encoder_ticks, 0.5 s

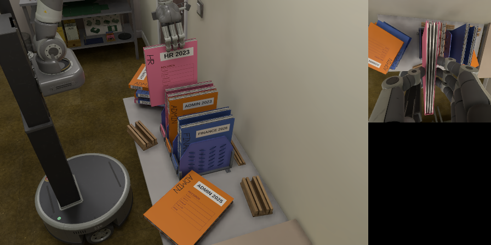R joints -2 13 -32 97 -19 74 51, 538 -258 537, 10 -15 -98, -21 -97 13, 19, tips 0 -21 174, 30 22 179, 0 22 179, -30 22 179. Torso joints 864. Base. Camera -14 -1356 1181, 36 65 -67, 88 -48 1
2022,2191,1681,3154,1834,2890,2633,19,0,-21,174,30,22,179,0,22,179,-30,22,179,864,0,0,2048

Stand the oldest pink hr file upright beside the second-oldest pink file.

2017,2178,1679,3145,1818,2906,2634,4,0,-2,166,30,11,175,0,9,175,-30,11,175,865,0,0,2048
